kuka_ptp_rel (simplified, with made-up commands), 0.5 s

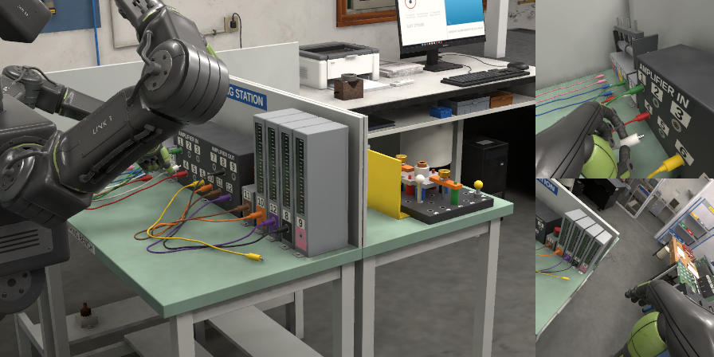R joints 142 49 -77 120 111 -105 75, 301 -165 441, 0 0 -100, 100 0 0, 96, tips 15 -12 123, 21 106 124, 4 106 125, -13 107 122, -28 104 102. L joints 98 62 -121 89 -137 68 -37, 570 496 73, 48 0 -88, -6 -100 -3, 1, tips 16 -35 106, 20 -58 108, 7 -44 67, -9 -40 60, -21 -39 54. Torso joints 379. Base. Camera -258 -1347 710, 50 81 -31, 85 -53 -3

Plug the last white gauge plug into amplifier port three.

R: PTP_REL {A1 0.14, A2 -0.02, A3 0.09, A4 0.08, A5 0.16, A6 -0.07, A7 0.14}
L: PTP_REL {A1 0.23, A2 -6.15, A3 2.52, A4 -6.72, A5 5.25, A6 3.09, A7 -2.37}
L: GRIP(0.3)
L: SET_thumb({thumb_x -1.8, thumb_y 3.2, thumb_z 1.1})
L: SET_middle({middle_x 0.0, middle_y -0.5, middle_z -2.9})
L: SET_ring({ring_x -0.9, ring_y -0.9, ring_z -1.2})
L: SET_little({little_x -0.7, little_y -1.7, little_z -2.2})
